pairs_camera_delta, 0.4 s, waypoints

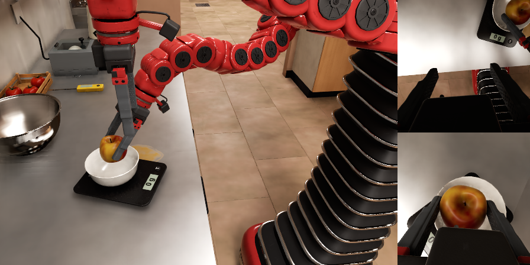R -224 38 780, -53 83 20, -52 -50 69, 67. L -124 -33 548, 0 82 58, -12 -58 81, 80. Camera 614, 0 -82 -58

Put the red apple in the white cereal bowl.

R: position x=-11 y=-7 z=+8 rotation rx=-0.3 ry=+1.0 rz=+1.0 grip=-10 | L: position x=+0 y=+0 z=+0
